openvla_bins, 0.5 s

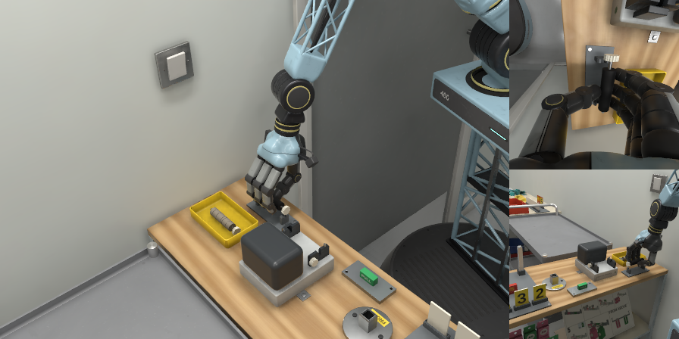R 55 64 1433, -11 87 48, -77 23 -59, 15, tips 0 0 168, 30 39 179, 0 39 179, -30 38 179. Camera 975, -7 -79 -61

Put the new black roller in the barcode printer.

153 140 60 129 129 127 1 128 128 128 128 128 128 128 128 128 128 128 128
